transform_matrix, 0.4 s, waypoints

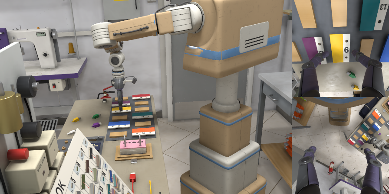R 283 30 527, 0 0 -100, 0 100 0, 126, tips 0 -74 146, 0 74 147. L 359 362 41, 0 0 -100, -82 58 0, 60, tips 0 39 146, 0 -38 146. Base. Camera -804 1058 623, 75 -55 -38, -61 -79 -6
right matrix: -1.000 0.000 -0.003 0.283 0.000 1.000 -0.001 0.030 0.003 -0.001 -1.000 0.527; gripper: 0.126; thumb: 0.000 -0.074 0.146; index: 0.000 0.074 0.147
left matrix: -0.575 -0.818 0.003 0.359 -0.818 0.575 0.001 0.362 -0.002 -0.002 -1.000 0.041; gripper: 0.060; thumb: 0.000 0.039 0.146; index: 0.000 -0.038 0.146
base: 0.000 0.000 0.000

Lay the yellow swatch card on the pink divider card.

right matrix: -1.000 0.000 -0.004 0.283 0.000 1.000 -0.002 0.031 0.004 -0.002 -1.000 0.527
left matrix: -0.575 -0.818 0.004 0.359 -0.818 0.575 0.001 0.363 -0.003 -0.002 -1.000 0.021; thumb: 0.000 0.038 0.146; index: 0.000 -0.039 0.146
